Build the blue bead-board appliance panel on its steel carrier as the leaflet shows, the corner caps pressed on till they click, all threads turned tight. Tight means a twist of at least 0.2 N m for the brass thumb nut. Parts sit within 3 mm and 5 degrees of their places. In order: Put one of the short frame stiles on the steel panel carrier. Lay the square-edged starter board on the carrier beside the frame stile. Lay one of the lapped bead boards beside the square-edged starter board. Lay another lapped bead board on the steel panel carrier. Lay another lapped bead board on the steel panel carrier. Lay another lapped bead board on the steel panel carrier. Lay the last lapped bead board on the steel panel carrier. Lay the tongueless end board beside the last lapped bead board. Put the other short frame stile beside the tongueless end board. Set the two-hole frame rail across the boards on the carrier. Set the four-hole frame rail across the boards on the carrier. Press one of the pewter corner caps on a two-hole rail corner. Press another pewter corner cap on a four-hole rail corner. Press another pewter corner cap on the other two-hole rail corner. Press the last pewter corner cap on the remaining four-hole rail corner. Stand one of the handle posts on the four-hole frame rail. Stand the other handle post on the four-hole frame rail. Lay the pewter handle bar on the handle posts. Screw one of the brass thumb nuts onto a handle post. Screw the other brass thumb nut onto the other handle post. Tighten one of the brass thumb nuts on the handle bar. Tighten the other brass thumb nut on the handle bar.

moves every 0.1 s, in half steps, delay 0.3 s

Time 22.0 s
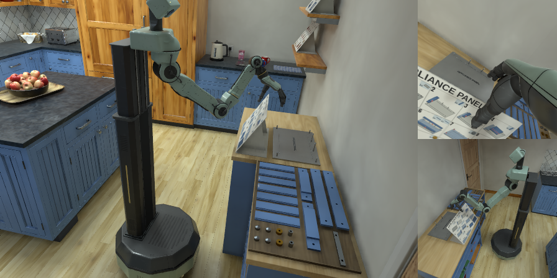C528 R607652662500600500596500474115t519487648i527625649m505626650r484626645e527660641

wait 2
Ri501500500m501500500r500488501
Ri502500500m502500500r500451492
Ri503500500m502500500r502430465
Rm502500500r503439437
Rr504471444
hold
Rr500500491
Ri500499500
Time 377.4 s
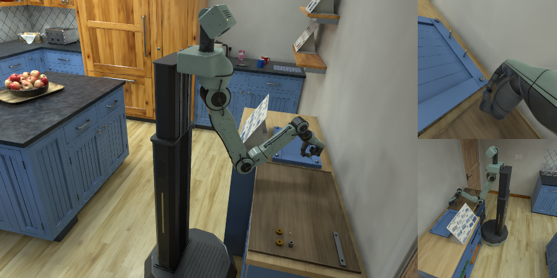C528 R657703592502600508596496527004t523539628i524570631m508554576r487552567e558696555

R545498601502474499500
R543498601503476497500
R543500601503478497500
R543500601501482497500
R545498601501488497500
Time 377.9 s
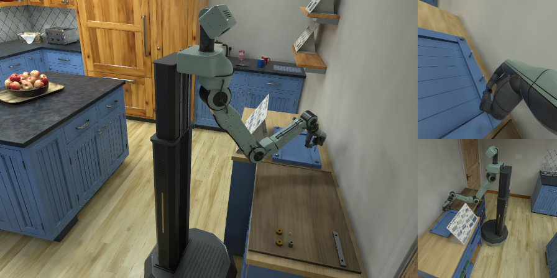C528 R669703620500600507586496552004t523539628i524570631m508554576r487552568e572686566

R542498600
R539498592
R535498583
R530498570
R525500557
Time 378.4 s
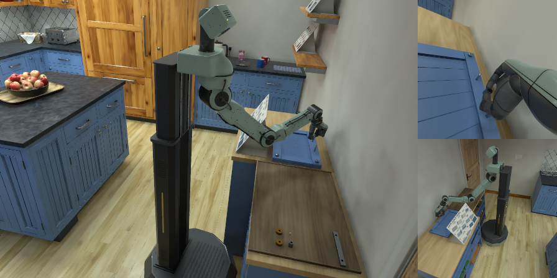C528 R681703647499600507579496561004t523539628i524570631m508554576r487552568e585670580

R516504535
R505506513
R501508502502500499500t499509497
Rt499506498i502492495m500501499
Rt499504499i501494497
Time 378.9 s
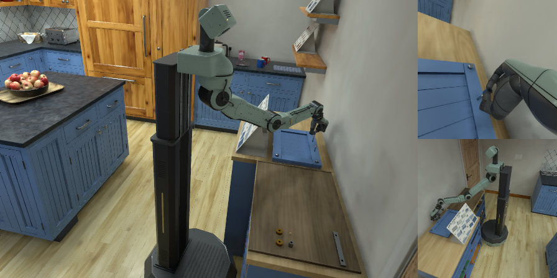C528 R688704662500600508579495561004t523539628i524570631m508554576r487552568e593652591

R500502500
hold
hold
hold
hold
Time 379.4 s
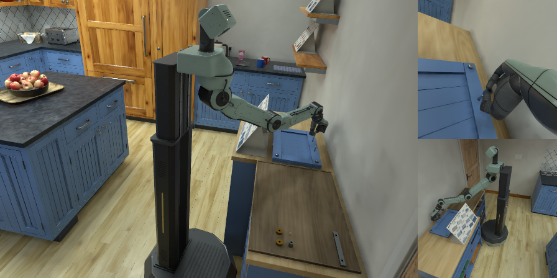C528 R688705662500600508579495561005t522538629i524570631m508555575r487552568e593653591

R502498499497500499500
R502500499
R500504500497500499500
R500510500
R500510500
R500510500
R500512500
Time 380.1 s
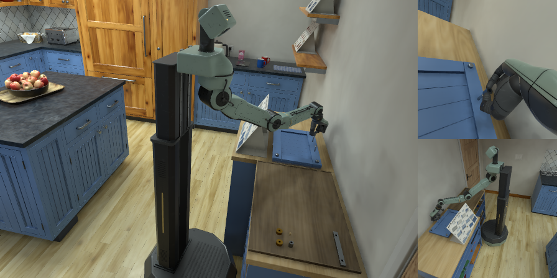C528 R688705662501600507579495561005t522538629i524570631m508555575r487552568e593652591

R500510500
R500508500
R499510498
R499512498
R502512499
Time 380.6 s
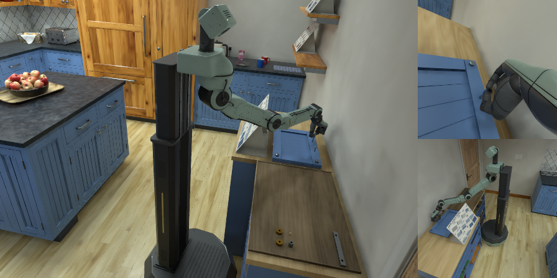C528 R688708662501600506579495561005t522538629i524570631m508555575r487552568e593652591

R500510500
R500510500
R500512500
R500510500
R499510498
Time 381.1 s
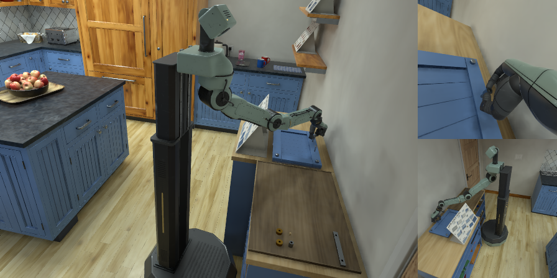C528 R688711662501600506579496561005t522538629i524570631m508555575r487552568e593651591

R499510498
R500510500
R500510500
R500510500
R500510500
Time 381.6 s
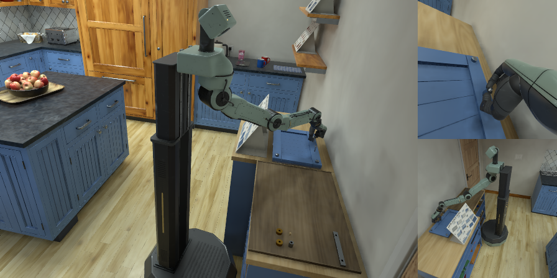C528 R688715662501600506579496561005t522538629i524570631m508555575r487552568e593651591

R500508500
R499508498
Rt501506498i502493496m500500501
Rt501507498i502492496
Rt501508497i502491495
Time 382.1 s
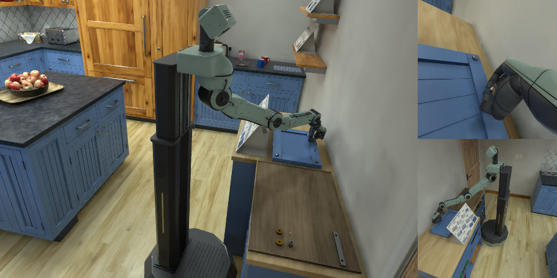C528 R688717662501600507579495561005t522538629i524570631m508555575r487552568e594650592

Rt501509497i501490495
Rt501506498i501493497
R498504501t500501500i500498500
R497502499t500499500i501500500
Ri500501500
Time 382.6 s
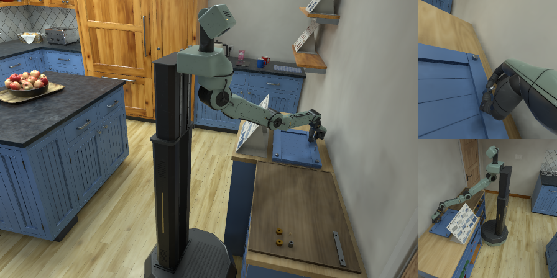C528 R688717661501600507579495561005t522538628i525569630m508555576r487552568e594650591

R499492498t500499500i500501500
R497466493t500499500i500502500
R494446485t500496500i500504500
R488446470t500493501i499509499m500499505r500498504
R484450459t500496500m500498509r500497507
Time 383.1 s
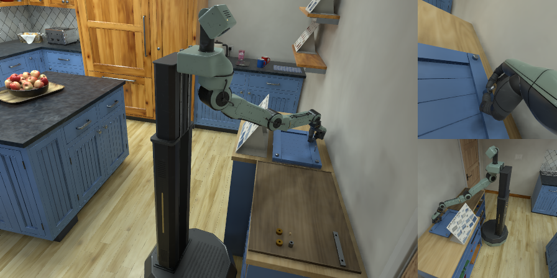C528 R688717661501600506579496561007t522537629i525571631m508555576r487552568e593651591

R481456452t500499500i498505499m500498509r500497508
R476466441i499501500m500499508r500499507
R470478430499502503500t500501500r500499505
R465486419499506503500m500500503
R464494409499512503500r500500502
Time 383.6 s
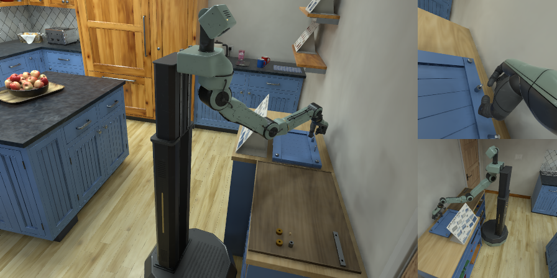C528 R684703653502600507579495561016t522531629i524580630m508553584r487549574e589663585

R461500402499516503500
R458500400499520503500m500500501
R457500399499522503500
R457502397499524503500
R458502396499526503500
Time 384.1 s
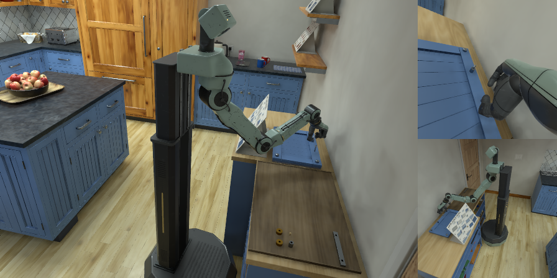C528 R673699627502600507585494553015t522532629i523580630m508552589r487549579e576682571

R459502398499526503500
R459502398499526503500
R457502397498528501500
R457500397498530501500
R457500397499532503500
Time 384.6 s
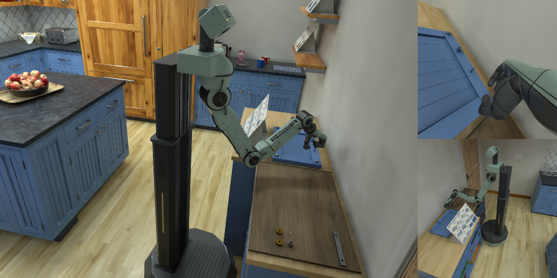C528 R663699602504600507594494533015t522533629i523580630m508552590r487549580e566691561

R459502398499532503500
R459502398498532501500
R458500396498532501500
R457500397499532503500
R458502396499532503500
